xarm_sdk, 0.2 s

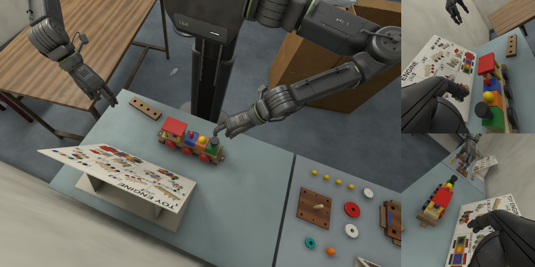R 450 -204 252, 0 0 -100, 26 97 0, 81, tips 12 -10 103, 20 89 104, 5 90 105, -8 34 56, -18 32 50. L 376 219 202, -3 -5 -100, -54 84 -2, 81, tips 12 10 103, 20 -87 105, 5 -90 105, -8 -34 56, -18 -32 50. Base. Camera 726 217 801, -44 -12 -89, -38 92 6
right.set_servo_cartesian([450.5, -204.0, 252.4, 179.8, 0.0, 164.8])
right.set_gripper_position(850)
right.move_thumb(12.3, -10.2, 103.1)
right.move_index(20.2, 89.2, 104.3)
right.move_middle(5.1, 89.8, 105.0)
right.move_ring(-8.0, 33.6, 55.8)
right.move_little(-17.7, 32.3, 50.0)
left.set_servo_cartesian([375.6, 219.5, 202.0, -178.7, -2.8, -147.1])
left.set_gripper_position(850)
left.move_thumb(12.2, 10.0, 103.4)
left.move_index(19.9, -87.4, 104.9)
left.move_middle(5.4, -89.5, 105.3)
left.move_ring(-8.0, -33.9, 55.5)
left.move_little(-17.8, -32.2, 49.9)
base.move(0.0, 0.0, 0.0)

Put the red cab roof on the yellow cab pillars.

right.set_servo_cartesian([450.7, -204.0, 252.4, 179.8, 0.0, 164.8])
right.move_thumb(12.3, -10.3, 103.0)
right.move_index(20.3, 89.2, 104.4)
right.move_middle(5.0, 89.8, 104.9)
right.move_ring(-8.0, 33.9, 55.0)
right.move_little(-17.5, 32.4, 50.1)
left.set_servo_cartesian([371.1, 250.0, 211.4, -179.7, -1.1, -156.6])
left.move_thumb(12.2, 10.3, 103.5)
left.move_index(20.0, -89.5, 104.7)
left.move_middle(5.4, -89.7, 105.3)
left.move_little(-17.6, -32.2, 50.0)
